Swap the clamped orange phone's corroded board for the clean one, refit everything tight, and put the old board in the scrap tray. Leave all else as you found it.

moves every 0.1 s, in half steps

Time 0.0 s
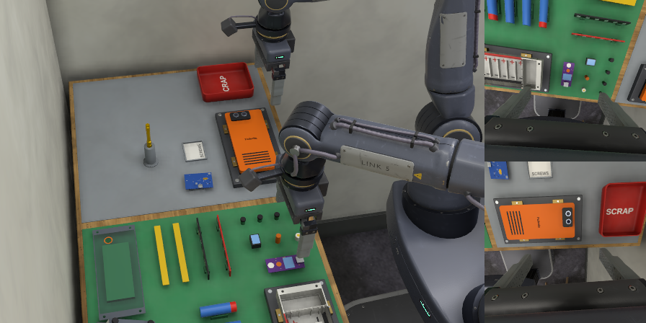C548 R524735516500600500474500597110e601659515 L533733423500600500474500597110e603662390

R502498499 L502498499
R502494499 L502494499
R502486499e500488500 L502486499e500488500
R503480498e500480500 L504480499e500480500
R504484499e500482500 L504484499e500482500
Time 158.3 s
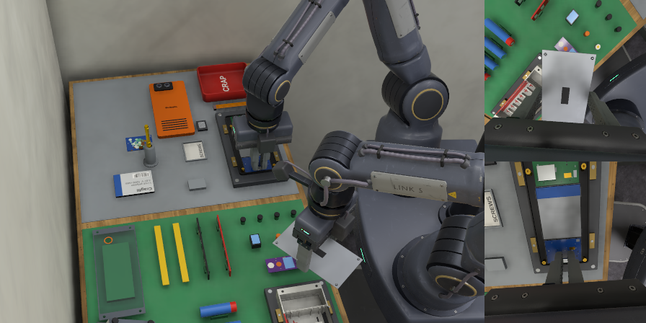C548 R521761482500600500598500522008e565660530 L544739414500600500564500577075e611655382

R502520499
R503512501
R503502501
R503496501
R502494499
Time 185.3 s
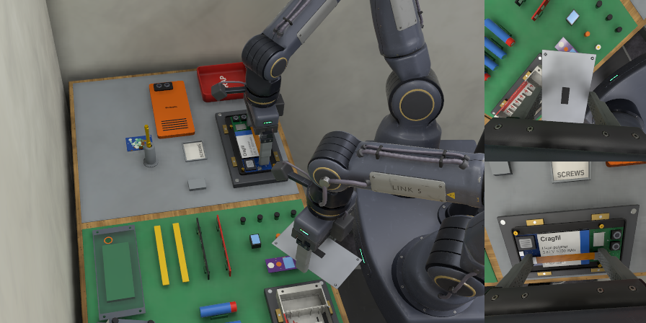C548 R521761498500600500478500598105e571662542 L544739414500600500564500577075e611655381

hold
R503496501500500500510 L503500501500500500509
hold
hold
hold
L502498499500500500509
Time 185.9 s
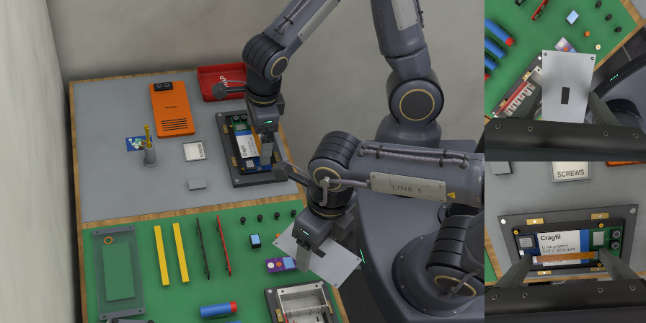C548 R521760498500600500478500598110e571661542 L544739414500600500564500577075e611655381

hold
R500492500 L501494502
R500476500 L500486507500502500500
R497462509 L495484525498506501500
R488458529 L485496553498512501500
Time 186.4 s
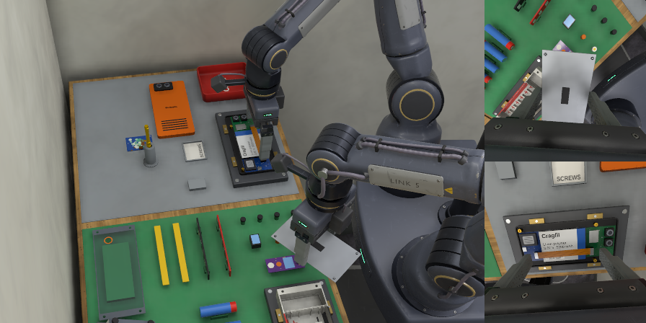C548 R520755499500600500478500598110e574661543 L543737417500600500566500575075e610655382

R477462556 L477508580500518500500
R465468578 L469512598502522499500
R462476590 L469514605501524502500
R460480596 L467514606501524502500
R459484597 L468514608501524502500
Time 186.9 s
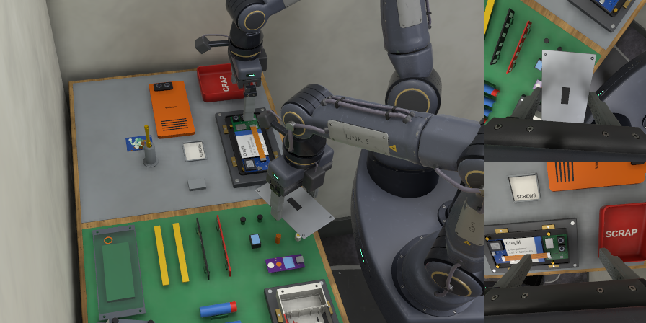C548 R511748521500600500478500598110e579660546 L535740443500600500580500560075e592653393

R458486595 L467516606503524501500e428506572
R461490593 L467518606501524502500
R465492588 L468518603500524500500
R469494576 L467520606500524500500
R475496553e483516518 L468522603501524502500
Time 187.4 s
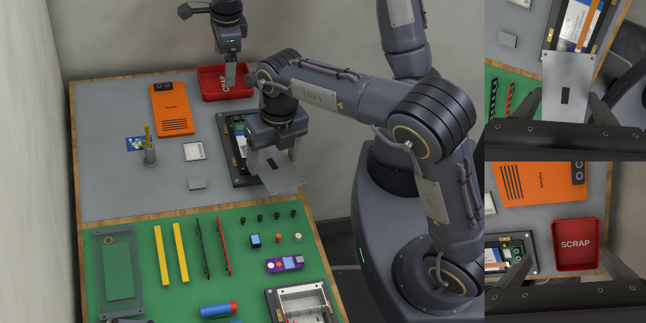C548 R501747543500600499478501598110e576663550 L526745471501600499591500542075e573657413

R488496529 L468524600501524502500
R496498512 L468526603503524501500
L471532591503520501500
L476538576501518502500
L484538549501512502500
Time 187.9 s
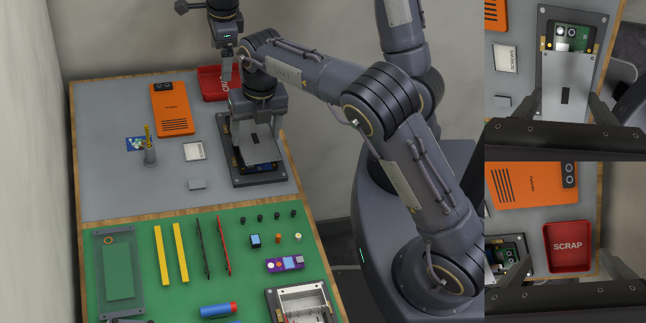C548 R500746546500600500478500598110e575664551 L519754495500600500597500524075e560667432

L493534522
L499522503
L502512496
hold
hold
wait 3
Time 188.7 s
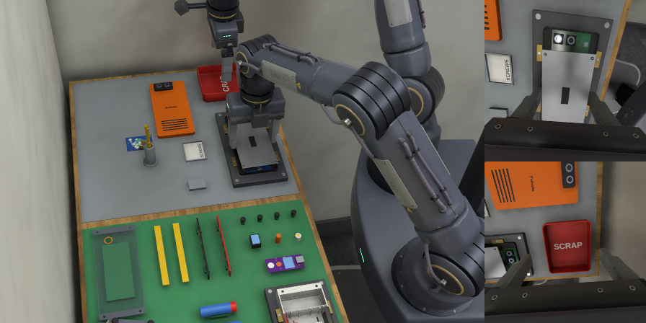C548 R500746546500600500478500598110e575664551 L518758496500600500597500523075e558670435

R502496496 L502496496
hold
hold
hold
L501502497500502500500
L501504497500504500500
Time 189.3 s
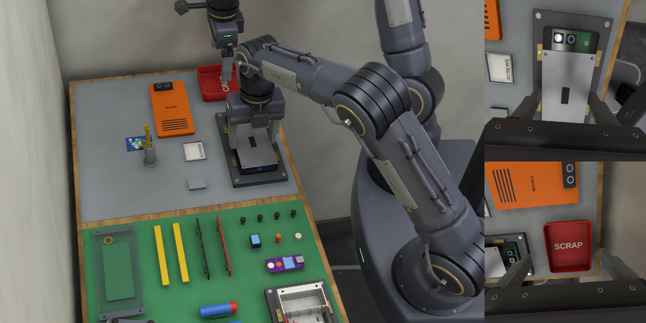C548 R500746545500600500478500598110e575664551 L518759495500600500597500522075e558670435

L501502497500504500500
hold
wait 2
L503500498
L503502498
hold
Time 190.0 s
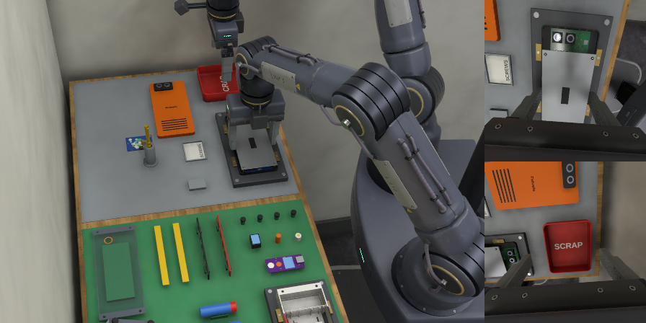C548 R500746545500600500478500598110e575664551 L518759495500600500598500521075e558670435

hold
hold
L502498499
hold
hold
hold
L502498499500500500510
L501498497500500500508
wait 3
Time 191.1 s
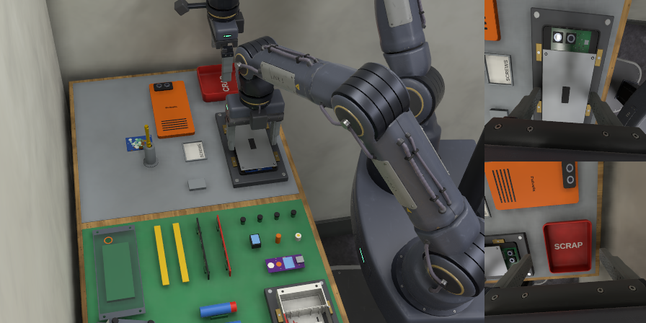C548 R500746545500600500478500598110e575664551 L518759495500600500598500521083e558670435

hold
L502496499
hold
L502494499
L502494499
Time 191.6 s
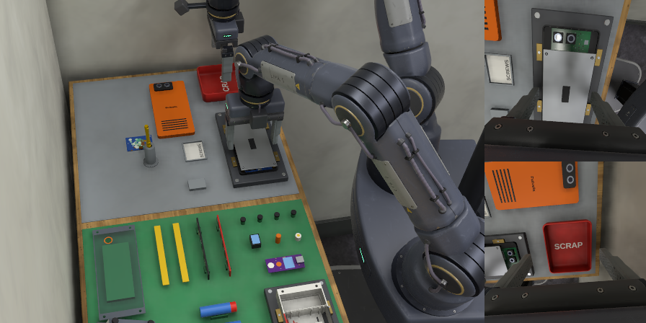C548 R500746545500600500478500598110e575664551 L518759495500600500598500521083e558670435

L502494499
hold
hold
hold
L503498498500500500470
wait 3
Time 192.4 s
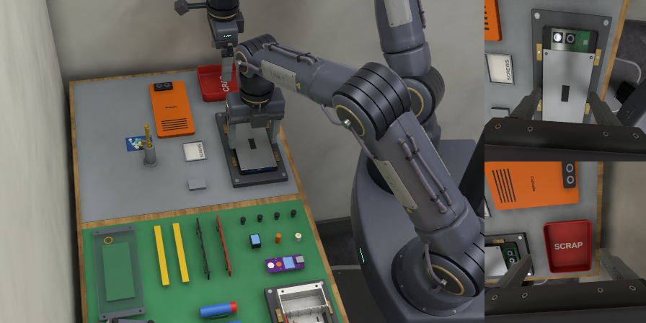C548 R500746545500600500478500598110e575664551 L518758495500600500598500521071e558670435

hold
hold
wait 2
L502500499
L502504499
L502510499
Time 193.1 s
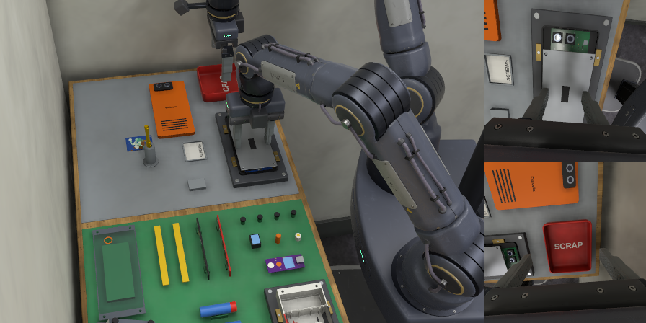C548 R500746545500600500478500598110e575664551 L518759495500600500598500521053e558670435

L502514499
L502518499
L501524497
L501530497
L502536496
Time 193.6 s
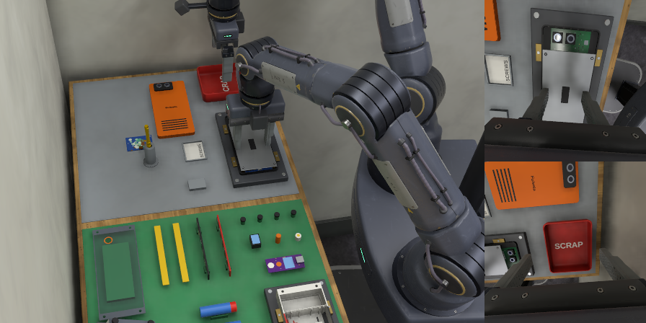C548 R500746545500600500478500598110e574664551 L518759495500600501598500521053e557670435

L502536499
hold
L502528499
L502516499
L502504499
L502492499
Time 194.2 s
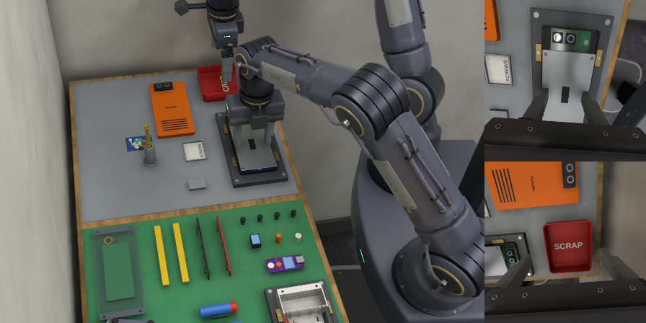C548 R500746545500600500478500598110e574665551 L518759495500600500598500521053e557670435

L502486499
L503486498
R503498498
hold
hold
L503486491500498500500
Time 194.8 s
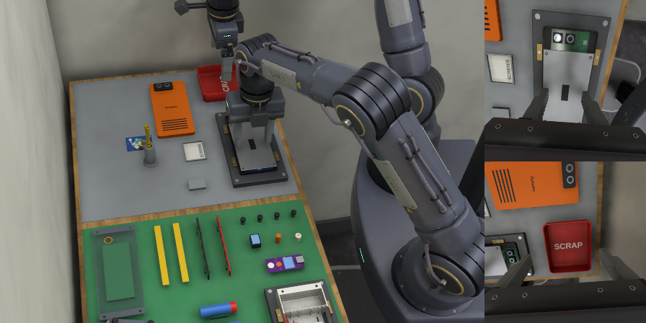C548 R500746545500600500478500598110e575664551 L518757495500600500598500521053e558669435

R502498496500498500497 L509472477500496500500
R496492486500494500500 L518464447500488500500
R487488473500486500500 L526464420500482500500
R474484450500472500497 L531466402500478500500
R462482432501460502500 L536470395500476500500
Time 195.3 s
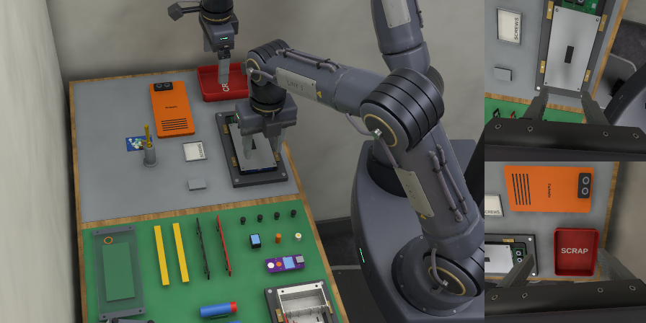C548 R496744538500600500464500593104e572665551 L523749478500600500594500534053e566661422

R455482417501454502497 L538476391500474500500
R453482414500452500500 L537478394500474500500
R450484411500450500497 L537480394500476500500
R450484411500448500500 L536480392499476498500
R450484406500448500497 L537482389499474498500
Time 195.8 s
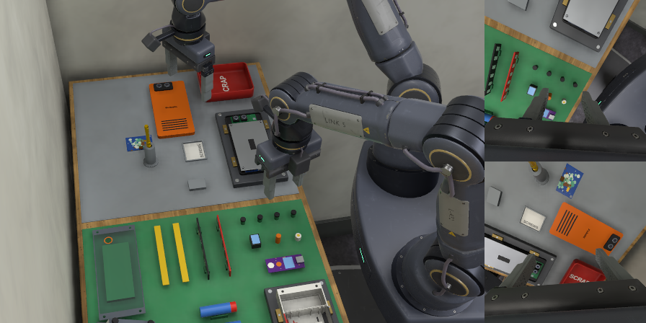C548 R482740516500600500427500569095e556671546 L532744450500600501584499555053e582654401

R450486411500450500500 L537482394497474499500
R450486411500448500497 L538484391498474501500
R451486412499448503500 L536484392500476500500
R454488416499452503497 L534486396499476498500
R457490425500458500500 L532486407499478498500
